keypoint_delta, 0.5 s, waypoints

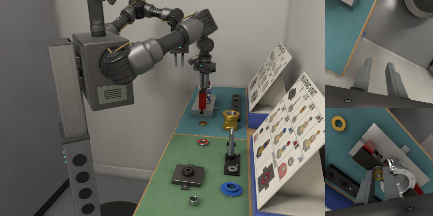R 200 450 1418, -1 100 0, -67 -1 74, 16. L 88 406 1697, 0 100 0, -100 0 -1, 26. Base. Camera 608, -1 37 93, 100 4 0

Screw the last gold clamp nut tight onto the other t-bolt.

R499498499510501490490500512 L500500500 B500500500
